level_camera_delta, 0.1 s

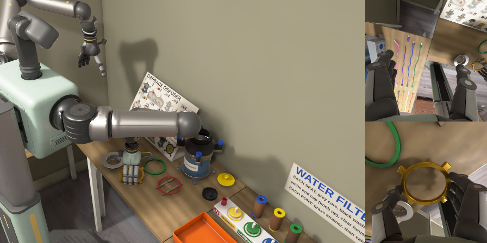R -143 1146 1108, -1 100 1, -1 1 -100, 99, tips 0 -60 145, 23 53 147, 0 57 147, -23 54 147. L -379 853 1517, 0 100 -1, 76 0 -65, 126, tips 0 76 145, 23 -74 147, 0 -74 147, -23 -74 147. Base. Camera 1201, 4 60 80, 100 -7 0

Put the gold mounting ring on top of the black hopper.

R523457507500500500485t500513502i500495500m500489501r500494500 L500500500 B500500500
